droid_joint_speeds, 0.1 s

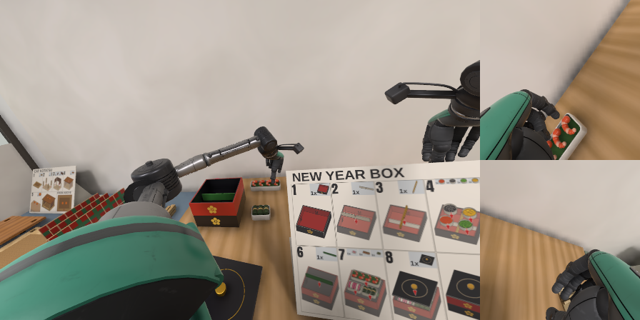R joints 120 -5 -93 49 81 -65 41, 657 135 237, 7 2 -100, 95 31 8, 18, tips 15 30 124, 20 63 125, 3 63 126, -13 63 122, -28 66 110. L joints 89 82 -74 96 59 -71 43, 546 520 102, -6 11 -99, -88 -48 0, 50, tips 15 -3 124, 15 -92 125, 6 -44 74, -10 -40 66, -22 -39 60. Torso joints 188. Base. Head 57 17. Camera 141 79 449, 45 80 -39, 83 -54 -16

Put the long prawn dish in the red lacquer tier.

[0.00, 0.00, 0.00, 0.00, 0.00, 0.00, 0.00, 0.81, 0.000, 0.000, 0.000, 0.000, 0.000, 0.000, 0.000, 0.000, 0.000, 0.000, 0.000, 0.000, 0.000, 0.000, 0.000, -0.10, -0.28, -0.03, -0.59, -0.39, -0.12, 0.34, 0.60, 0.000, 0.000, 0.000, 0.000, 0.000, 0.000, 0.000, 0.000, 0.000, 0.000, 0.000, 0.000, 0.000, 0.000, 0.000, 0.000, 0.000, 0.000, 0.00, 0.00, 0.00]
